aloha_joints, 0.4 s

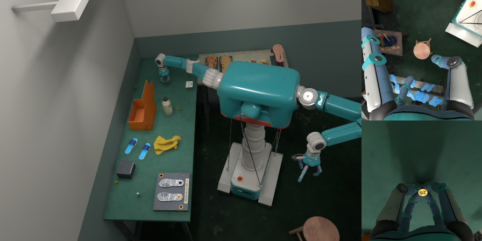R joints -49 45 72 46 -118 86 13, -233 -778 22, 2 0 -100, 31 95 0, 12, tips 0 -11 123, 14 0 123, 0 15 123, -12 0 123. L joints 65 93 -62 136 -96 78 -50, 360 349 187, 18 4 -98, -35 -93 -10, 56, tips 0 35 123, 96 0 109, 0 -35 123, -93 0 111. Torso joints 392. Base. Camera 1225 199 1598, -54 -34 -77, -38 92 -14
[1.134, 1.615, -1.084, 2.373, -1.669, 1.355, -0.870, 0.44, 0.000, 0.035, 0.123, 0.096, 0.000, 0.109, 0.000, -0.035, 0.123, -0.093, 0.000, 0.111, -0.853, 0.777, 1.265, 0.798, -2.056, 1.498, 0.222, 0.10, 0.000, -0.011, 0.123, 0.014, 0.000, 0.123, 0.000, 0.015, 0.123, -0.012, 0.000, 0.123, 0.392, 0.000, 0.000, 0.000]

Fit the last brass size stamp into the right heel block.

[1.136, 1.615, -1.083, 2.373, -1.667, 1.356, -0.870, 0.44, 0.000, 0.035, 0.123, 0.096, 0.000, 0.109, 0.000, -0.035, 0.123, -0.097, 0.000, 0.108, -0.958, 0.601, 1.337, 1.296, -2.078, 1.623, 0.462, 0.00, 0.000, 0.006, 0.112, -0.012, 0.000, 0.106, 0.000, -0.011, 0.106, 0.013, 0.000, 0.106, 0.391, 0.000, 0.000, 0.000]
